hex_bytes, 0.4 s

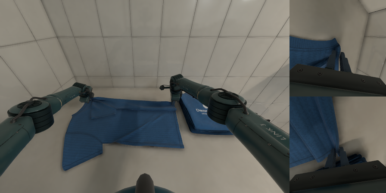R 203 472 577, 10 97 24, 8 -25 97, 14. L -415 473 630, -21 78 60, 9 -59 80, 14. Base. Head 0 36. Camera 1302, 0 59 81, 100 0 0

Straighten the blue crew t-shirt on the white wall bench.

7FB8237D4800800800B7C81684D7D1800800800B89800800800800800
